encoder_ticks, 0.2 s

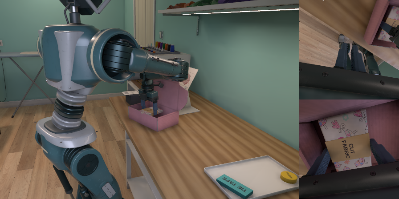R joints 75 6 -100 80 72 -76 80, 456 33 51, 10 -1 -100, -3 -100 1, 85. L joints 93 61 -97 113 95 -78 49, 415 231 190, -1 -16 -99, -4 -99 16, 10. Torso joints 441. Base. Camera -436 -874 530, 67 68 -31, 72 -70 1
2905,2117,909,2956,2863,1187,2956,85,3102,2740,944,3338,3133,1161,2608,10,441,0,0,2048

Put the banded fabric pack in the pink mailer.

2885,2106,883,2925,2853,1224,2949,82,3101,2740,944,3338,3132,1162,2608,10,441,0,0,2048
